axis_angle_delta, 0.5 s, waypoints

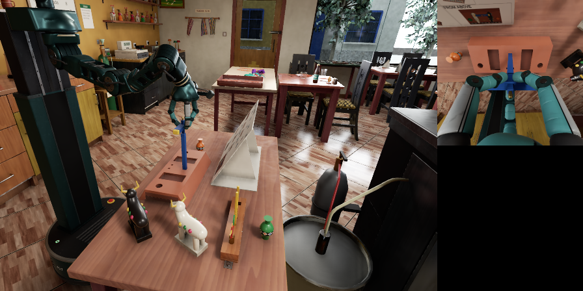R 672 -24 242, -2 0 -100, -34 -94 1, 19, tips 0 -14 151, 12 7 151, -22 13 152. Base. Camera 1106 -736 558, -35 83 -44, 92 40 3

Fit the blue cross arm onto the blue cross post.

position: 0.0 0.0 -2.2; rotation: 0.42 -0.55 -0.73 0.6; gripper: 0.4; thumb: -0.1 0.5 -0.3; index: -0.9 0.0 -0.4; middle: 1.7 -0.8 -0.8
base: -0.1 0.0 0.1
